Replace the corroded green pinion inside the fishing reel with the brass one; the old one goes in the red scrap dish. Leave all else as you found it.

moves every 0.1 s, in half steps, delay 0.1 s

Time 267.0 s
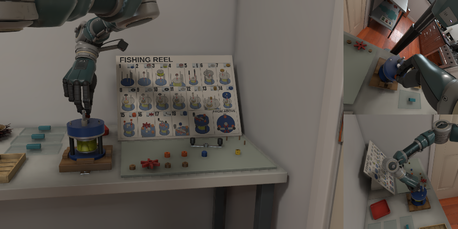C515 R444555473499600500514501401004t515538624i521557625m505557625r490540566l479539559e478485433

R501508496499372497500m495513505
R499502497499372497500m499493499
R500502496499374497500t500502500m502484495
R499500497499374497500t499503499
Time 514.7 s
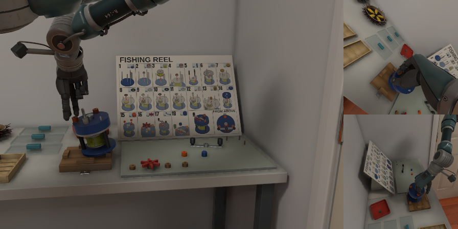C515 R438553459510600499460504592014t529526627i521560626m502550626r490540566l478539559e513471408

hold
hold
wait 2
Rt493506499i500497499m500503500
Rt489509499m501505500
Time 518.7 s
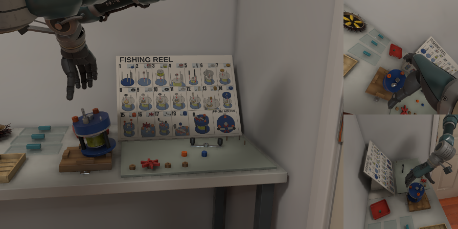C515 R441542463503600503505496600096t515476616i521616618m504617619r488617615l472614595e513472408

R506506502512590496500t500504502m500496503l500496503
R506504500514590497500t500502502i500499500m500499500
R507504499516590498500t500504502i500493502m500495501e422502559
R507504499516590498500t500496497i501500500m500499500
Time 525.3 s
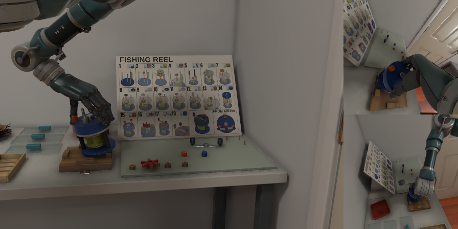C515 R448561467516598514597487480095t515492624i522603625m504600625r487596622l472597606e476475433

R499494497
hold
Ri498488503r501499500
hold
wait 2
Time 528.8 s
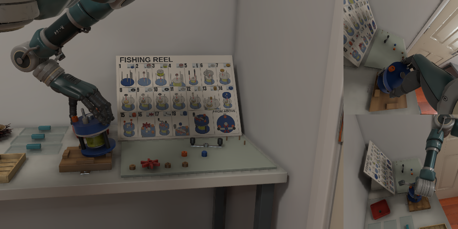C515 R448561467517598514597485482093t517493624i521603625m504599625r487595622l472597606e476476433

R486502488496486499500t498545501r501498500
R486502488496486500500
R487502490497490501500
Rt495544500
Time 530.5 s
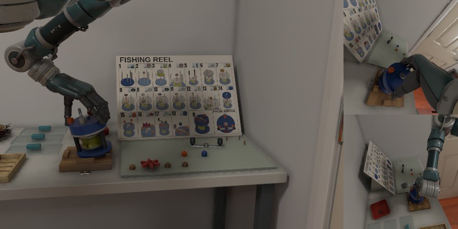C515 R445560465516598514599485492092t510492624i522600626m504598626r488595622l472597606e475474433

R493500491497488497500
R491500490497488497500t504546501i497483503m501487499r500495500
R489500489497488497500
R489500489497488497500t503546501r500497500
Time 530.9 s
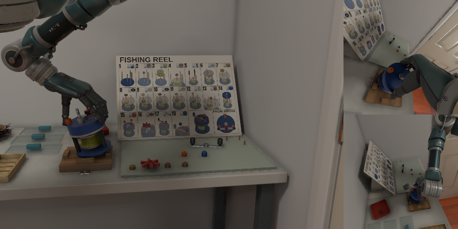C515 R444559464516598514599484500092t513492624i522599626m505598626r488594622l472597606e475473433

Rt502545501i497482503r501499500
R496502494498496499500
Rt502545499i499479502m499488499r500497500l501499500
Rt502535495i500483500m499491499r499496500l501498501
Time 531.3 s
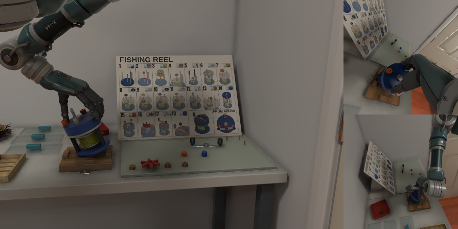C515 R443557463515598514599484505068t516509627i520593628m505592625r489593622l472597606e475472433

Ri500483500r499496500
Rt501533494m500490499l500498501
Ri499483500r500502500l500498501
Rt502534494i499482500
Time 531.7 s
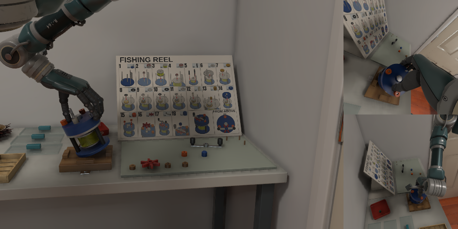C515 R443557464514598514599485505064t515512627i521591627m504591625r487588622l473594607e476472432

Rt502531493i499482499m500490499r500496499l500498501
Rt503529492i499482499m500489499r500495500l500497501
Rt504538485i499469494m500476497r500495500l500495501
Rr500494500l500491501
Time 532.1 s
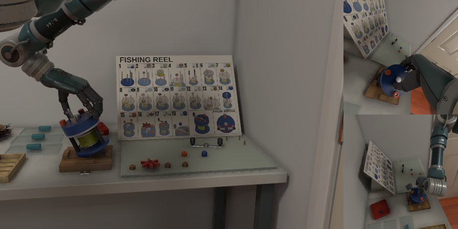C515 R443557463514598514599486505054t515520625i521589627m504589625r488586622l473591609e476472432

Rl500487500
Rr500494499
Rr500494499
hold
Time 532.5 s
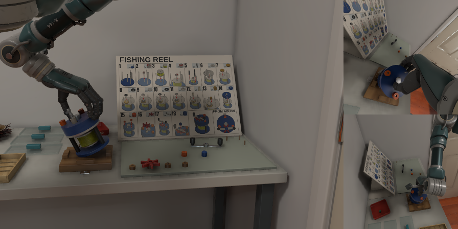C515 R443557463515598514599485505053t516517624i521585626m503585625r487580621l473577609e476472432

hold
R499520497500500496500r501495500
R499518497t502533490i500477496m501482497
R497514497501500498500t502526494i500481498m501484498r500496500
R496510499500500500500t501522495i500484498m501486498
R494504498501500503500t501520496i499485498
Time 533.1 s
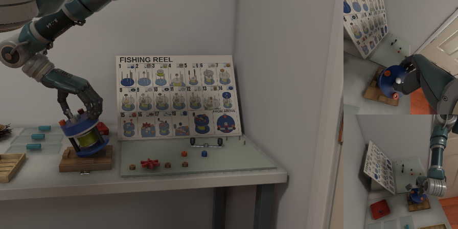C515 R443557463515598514599484505053t516516624i521584626m503584625r487578622l473577609e476472432

R494502498500500504500t500518497i499487499m501487499
R498502499500500506500t500516498i499488499m501488499r501498500
R503504499498500510500t500516498i500489499m500489499
R506506500499500513500t501516498i500490499m500490499
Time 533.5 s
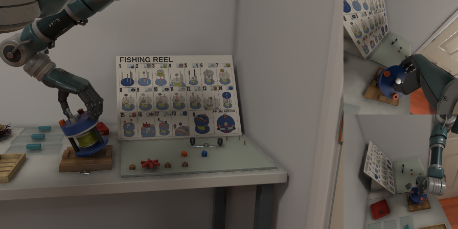C515 R444557464512598513599487505054t516514624i521584626m504583626r487578622l473577609e478471431

R507506499499500513500t501515498
R506506500497500514500i499491499e528500490
R508508501497500514500t500514498
R507508503497500514500
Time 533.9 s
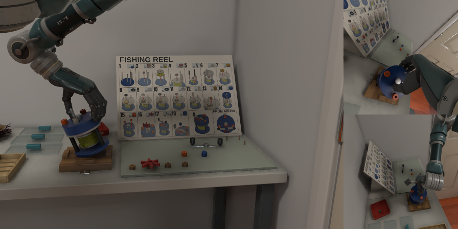C515 R446558464504599511600496506054t516514624i521584625m503583626r488578622l473577609e484471429

R507508503499500513500t501514498m501491499
R507508505497500512500i500492500
R505508504498500510500
R502508505499500508500
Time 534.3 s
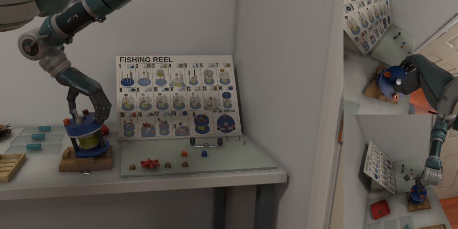C515 R448558464496600509600503506055t515514624i521583625m503583626r488578622l473577609e489472427

R500508504500500506500
hold
Rt504514499
hold
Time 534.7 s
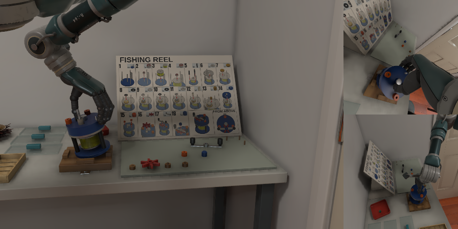C515 R449558464493599508600507506055t514514624i521583625m503583626r488578622l473577609e491472426

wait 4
R495504502t502508500i500496500m500495500r500499500
R496502500t500501500i500499500m500499500r500499500
R496502499t500499500i500501500m500501500r500501500l500501500
R497500497t500498500i500502500m500501500r500502500l500502500
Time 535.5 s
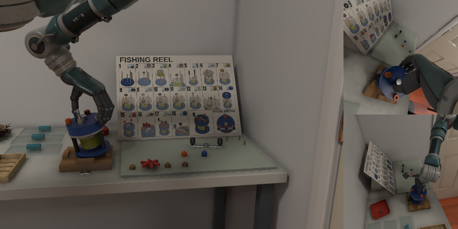C515 R449558464493599508600507506057t515513625i521584625m503584626r487579622l473577609e491472426

Rt500498500i500502500m500502500r500503500l500503500
Rt500497500i500502500m500502500r500503500l500503500
Rt500497500i500502500m500502500l500503500
Rr501502500
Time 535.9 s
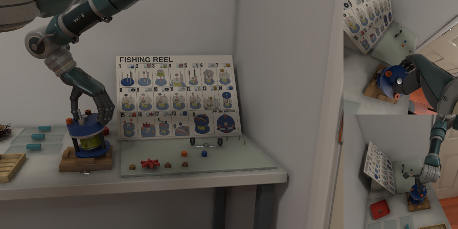C515 R449559464493599508600507506064t515510625i521588625m503588626r487583622l472581609e491472426

Rm501500500
hold
R498496499501500498500t500494500i500504500m501503499r500506499l500507500
R496490499500502494500t500489500i500511500m501509499r500514499l500515497
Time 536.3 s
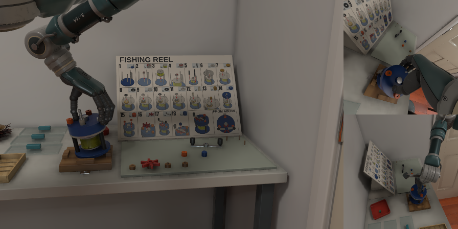C515 R449559464493599508600507506066t515509625i521589625m504589626r488584622l472582609e491472426

R494482498503504488500t500485500i499513500m501516499r500517499l500517495
R491478496502504484500t501484498i500515497m500516499r500516500l500515494
R489476496503506482500t501485496i500513495m500514497r500514498l500513493
R483480493503506482500t500490496i500507497m499507498l500507495
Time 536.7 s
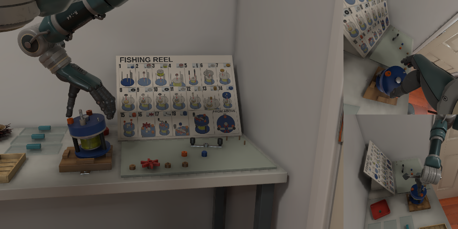C515 R448554464503599510600497503096t515488623i521609623m504609624r488607621l472605602e486470428

R477484493503506482500l500504497
R473488491502506484500
R473490493502506484500
R483494495
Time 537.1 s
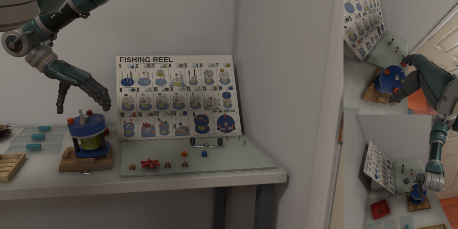C515 R444552463514598511599486499096t515483621i521611622m504612623r488611619l472609599e479469431

hold
hold
hold
hold
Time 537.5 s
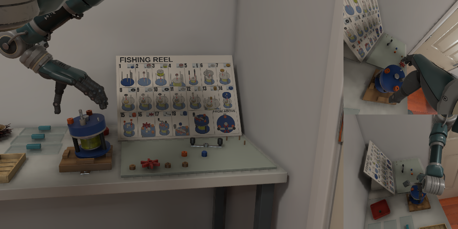C515 R443552463517598511599483498096t515483620i521611622m504612623r488611619l472609599e475469432

hold
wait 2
R506504500501498507500
R513512505504498512500
R513522505503498510500
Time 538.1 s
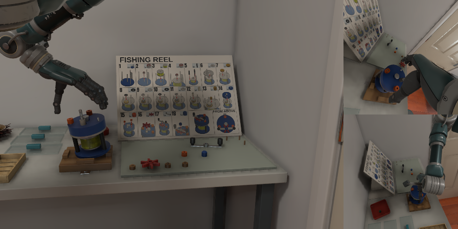C515 R443552463514598512599486498096t515483620i521611622m504612623r488611619l472609599e478469431

R507532503e504512501
R501534503
R499534502500500500500
R500528500
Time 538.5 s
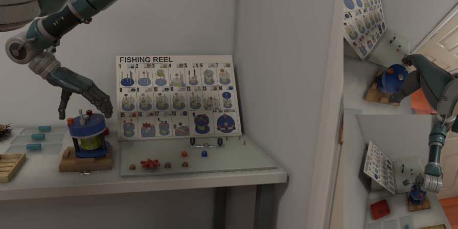C515 R445559465511599513599489499096t515483620i521611622m504612623r488611619l472609599e478472432

R502522501
R502516501
R500514500
hold
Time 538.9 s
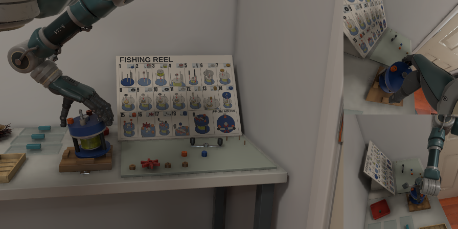C515 R446563465511599512599489499096t515483620i521611622m504612623r488611619l472609599e477475432

hold
hold
Rt500504502i500495503m500496502r500496502l500497502
Rt500506502i500493503m500494502r500494502l500495503
Rt500505503i500494503m500494502r500494502l500496503
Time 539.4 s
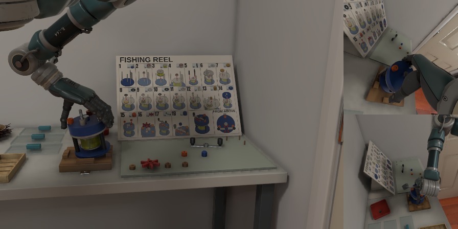C515 R446564465511599512599489499096t515484621i521609623m504610624r488609620l472607600e477475432

Ri501500500m500495501r500496501l500497502
Rt500503501i500500499m500496500r500495500
Rt501501501m500495500r500495500l500498501
Rm500495500r500496500
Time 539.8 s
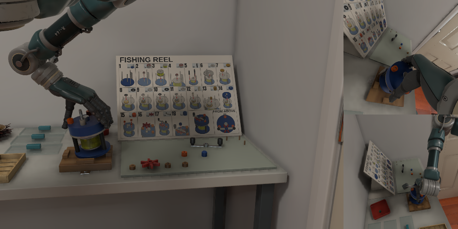C515 R446564465511599513599489499096t515485622i521609623m504603625r488602622l472603603e478475432

Rm500494500r500495500
Rt500508502i500496501m500499500r500498500l500498501
Rt499520505i500491503m500497501l500496502
Rt500530505i499485504m501493501
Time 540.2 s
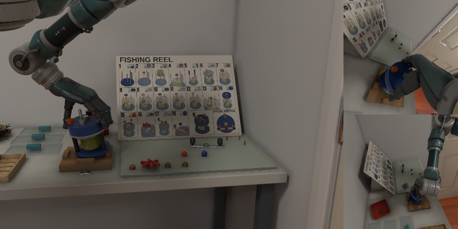C515 R446564465511599513599489499096t516488623i521606624m504600625r488598622l472601604e478475432

Rt500531504i499484504m501491500
Ri499484504m501490500r500495501
Rt499527503i499483504
hold
hold
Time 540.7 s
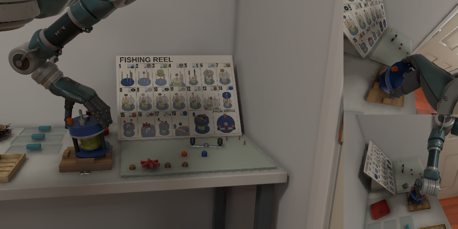C515 R446563466511599513599489498096t516491624i522605624m504600625r488597622l472598605e478475432

hold
hold
Rt498528504
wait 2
R498500495
R498496495
R498492495
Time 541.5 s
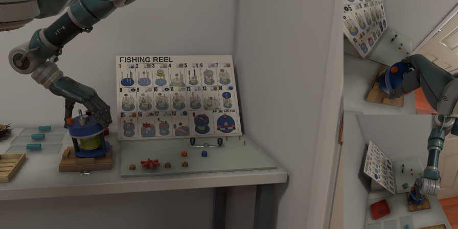C515 R446563466511599513599490499096t515489624i522603625m504599625r488597622l472598605e478474432

R496490494i498487503
R498490495
R498492495i498492502r501496500
R500494496
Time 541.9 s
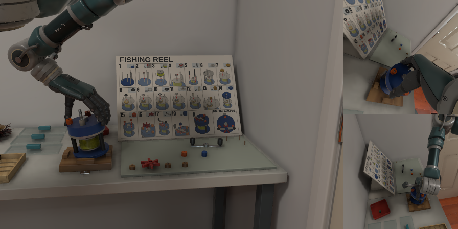C515 R446561466510599513599490499092t516492624i522599626m504599625r487597622l472598605e478473432

hold
Rt496526503i499494501m501490500r501495500
hold
hold
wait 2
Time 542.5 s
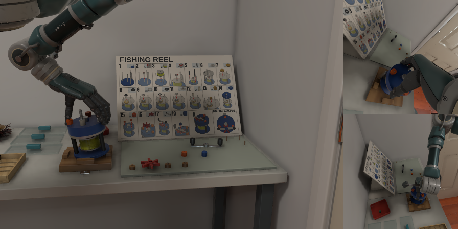C515 R446561465510599513599490499092t515493624i521598626m504600625r488598622l472598605e479473432

Rt495489495i501509497m500512498r500509498l499508496
Rt494481491r499512497l497509495
Rt495477489i501509497m500512498r498512497l497505497
Rt498486494i500509497m500512497r498512496l497503498
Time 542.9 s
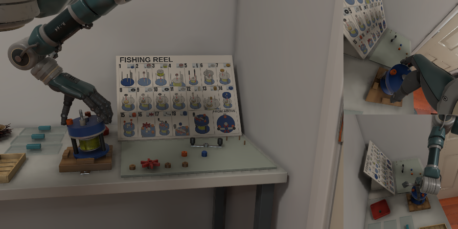C515 R446561465510599513599490499096t510476617i522604625m504611624r487609619l470604602e478473432

Rt499494496m500512496r498511495
Rt499498498i500504498m500512495r499511495l499504498
Rt499497498m500512495r499511494l499504498
Rm501510495r499510494l499503498
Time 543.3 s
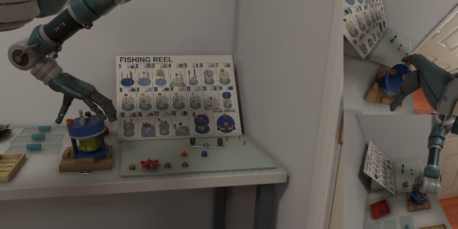C515 R446561465511599512599489499096t509471614i522610622m504627618r485624613l468608600e478473432

Ri500498501m501507496r499508495l499503497
Rm500505497r500505497
Rr500503498l499503497
Ri500501500m500503500r500503499
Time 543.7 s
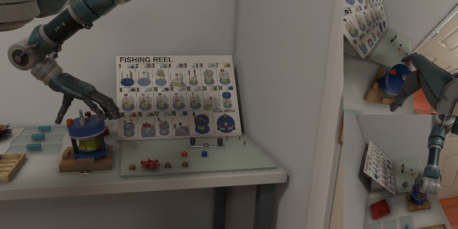C515 R446561465511599512599489499096t508471614i522609623m504636614r484632607l468609599e478473432

R499498497499498502500m500505499r499505498l498506495
R500500500491490511500m500505498r499505497
R504504501483482521500m500506496r500505497l498506495
R507506503480478529500m500506496l498506495
R507506505481476531500m500505497r500501499l498505495
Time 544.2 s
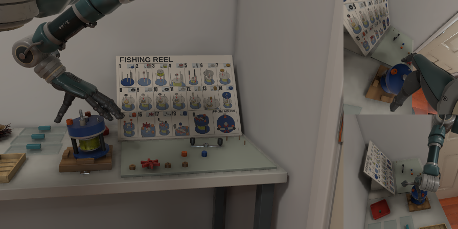C515 R446561466500600505600499508096t508471614i522609623m504643611r483640603l466613596e486473429

R507504505480476533500l498505495
R507504505482476534500l498505495
R509504506485478533500
R511506504485478533500l499503496
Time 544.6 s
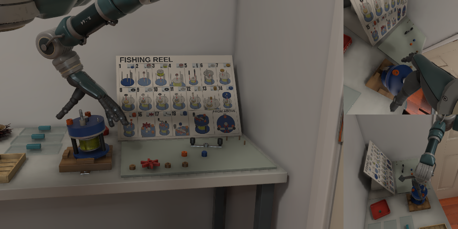C515 R447562467477597491594524523096t508471614i522609623m504647608r483639603l464619590e497475423

R510506506486478535500
R512508507486478535500
R513510505488478536500l499503497
R511510504490480535500
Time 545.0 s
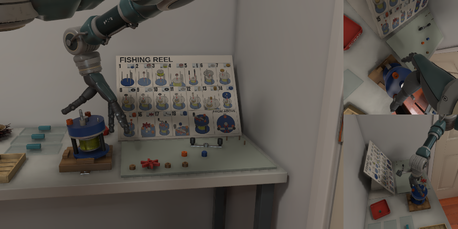C515 R449564468460589478583546531096t508471614i522609623m504647608r483640603l464619591e504478418

R510512502493484534500l499502497
R507514499495488528500l501500500
R502518494496492516500l500500499
R494520493e497504503
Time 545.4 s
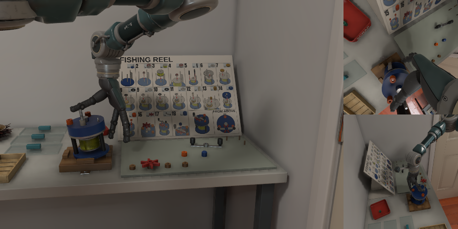C515 R451566468443575467565566538096t508471614i522609623m504647608r483640603l464620589e511484413

R493514495
hold
R499498497
Rl499503497
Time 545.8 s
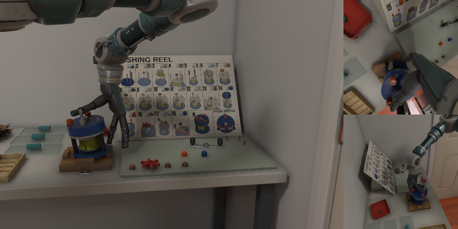C515 R450569468442574466564567538096t508471614i522609623m504647608r483640603l464619590e510484413

hold
Rl499502498
Rl500499500
Rl500499501
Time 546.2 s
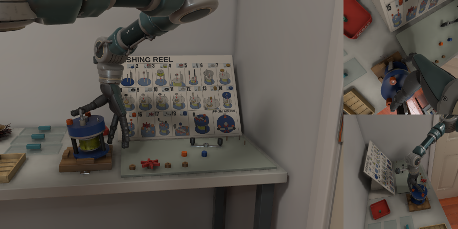C515 R450569468442574466564567538096t508471614i522609623m504647608r483640603l463622588e510484414

hold
hold
R495498496
R493498495
R491498496
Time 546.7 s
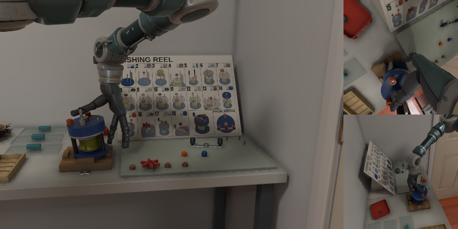C515 R450569467443574466564567538096t508471614i522609623m504647608r483640603l463621588e510484414

R491498496
R491498496
R491498494
R491498494
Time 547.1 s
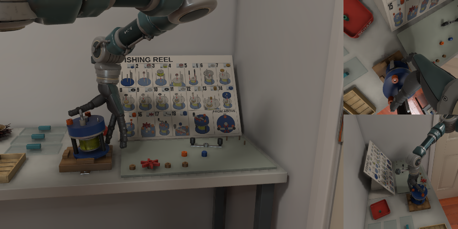C515 R448568467443574466564567538096t508471614i522609623m504647608r483640603l463621588e509484414

R491498494i499501499
hold
hold
Ri500504498
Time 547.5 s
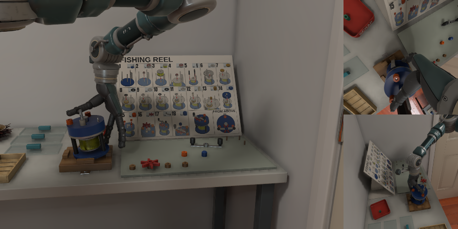C515 R448568467443575466564567538096t508471614i521609623m504647608r483640603l463621588e509483414

Ri500508496
Ri501509496
Ri501509496
Ri501506497
Ri500496502
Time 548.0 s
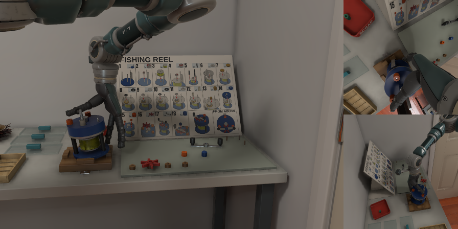C515 R447568467443574466564567538096t508471614i522617619m504647608r483640603l463621588e509484414

Ri500493503
R496498499
R493498497i499496502
R491498496i499492504
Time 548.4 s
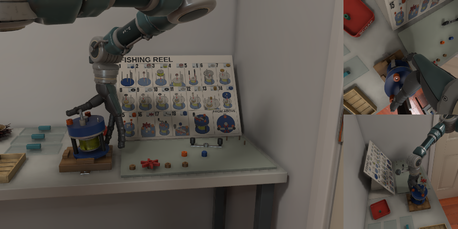C515 R447568467443574466564567538096t508471614i522612621m504647608r483640603l463621588e509484414

R489498496i499491504
R490498494i499489504
R490498494i499491503
Ri499496501
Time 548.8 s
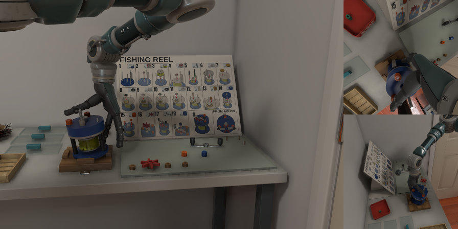C515 R446568467443575466564566538096t508471614i521606624m504647608r483640603l463621588e508483415

Ri500506498
Ri501510497
Ri501509497
Ri501509496
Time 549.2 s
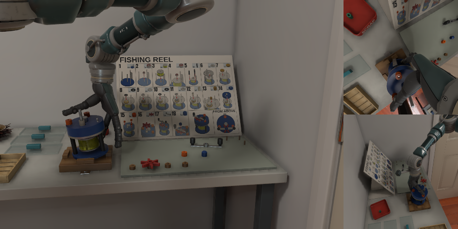C515 R445568466443574466564567538096t508471614i521605625m504647608r483640603l463621588e508483415

Ri502512495
hold
Ri502509496
Ri502510495
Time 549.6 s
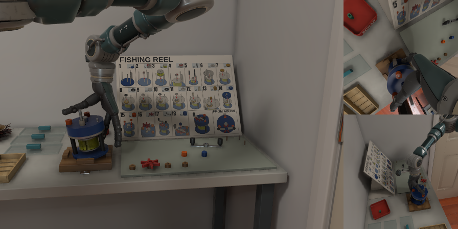C515 R445567466443574466564567538096t508471614i522609623m504647608r483640603l463621588e508483415

Ri501510495
R504500500i501508496
R509498499i500508496
R515498500i500507496
R516500498i499500500
